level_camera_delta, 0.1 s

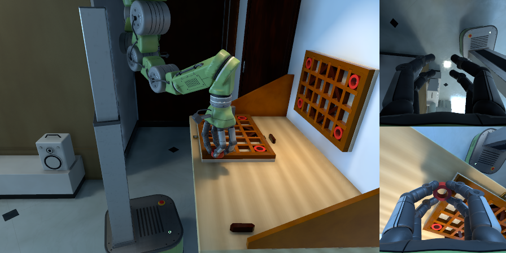R 91 387 651, 1 100 -1, -53 1 85, 12, tips 19 -14 146, 18 13 146, -18 14 146, -18 -17 146. L -221 388 1640, 0 100 0, 11 0 -99, 30, tips 18 23 147, 18 -23 147, -18 -23 147, -18 23 147. Base. Camera 445, 1 43 90, 100 -1 0

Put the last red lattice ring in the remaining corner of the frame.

R497502545501500500489t499507497i500489496m500489495r500512496 L500500501500500500499t500500500i500500500m500500500r500500500
